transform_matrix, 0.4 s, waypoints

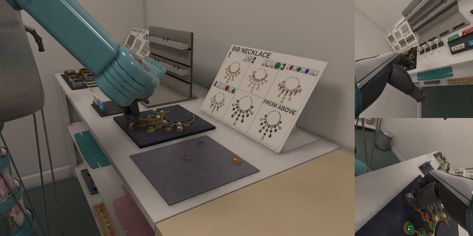R 382 -224 28, 0 0 -100, 28 96 0, 5, tips 15 32 124, 16 60 125, 7 44 67. L 372 283 238, 0 0 -100, -100 0 0, 96, tips 15 12 123, 21 -106 124, 4 -106 125. Base. Camera -297 -807 418, 80 47 -39, 51 -86 0
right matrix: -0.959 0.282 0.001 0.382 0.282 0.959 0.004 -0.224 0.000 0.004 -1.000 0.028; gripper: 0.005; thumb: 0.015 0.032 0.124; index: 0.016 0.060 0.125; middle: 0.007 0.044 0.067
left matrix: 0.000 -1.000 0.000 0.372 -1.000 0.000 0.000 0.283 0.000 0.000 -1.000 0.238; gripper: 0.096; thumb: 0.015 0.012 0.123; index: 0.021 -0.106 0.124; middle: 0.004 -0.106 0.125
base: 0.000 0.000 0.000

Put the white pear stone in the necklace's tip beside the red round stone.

right matrix: -0.959 0.282 -0.002 0.382 0.282 0.959 0.000 -0.225 0.002 -0.001 -1.000 0.026; gripper: 0.009; thumb: 0.016 0.029 0.125; index: 0.016 0.064 0.125
